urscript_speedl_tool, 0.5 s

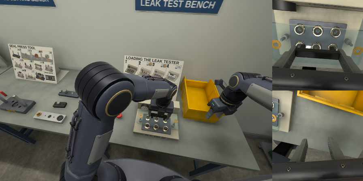R 376 494 289, 0 100 0, 99 0 17, 44. L 127 570 332, 0 100 0, 98 0 -18, 90. Base. Camera 702, 0 73 68, 100 0 0

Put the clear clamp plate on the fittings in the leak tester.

speedl(in_tool([0.001, 0.000, 0.000, 0.00, 0.00, 0.00]), a=5) # right
rq_move(152) # right
speedl(in_tool([0.002, -0.001, 0.015, 0.00, 0.00, -0.02]), a=5) # left
rq_move(70) # left
set_base([0.000, 0.000, 0.000])
